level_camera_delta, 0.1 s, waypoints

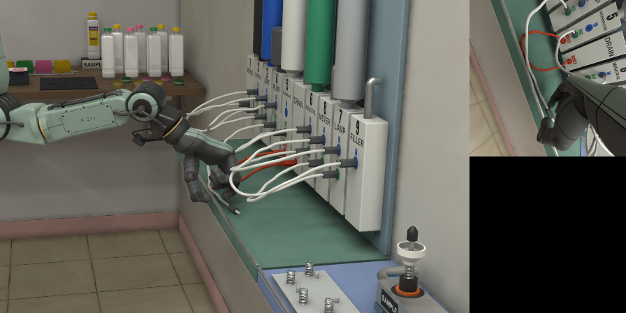R -24 532 1579, 26 89 -39, 83 0 55, 14, tips 22 33 129, 23 80 131, 8 52 89, -13 49 80. Camera 552, 0 26 96, 100 -2 0

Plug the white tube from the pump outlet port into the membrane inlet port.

R507503503500502501499t500500500i501500500m500500500r500500501
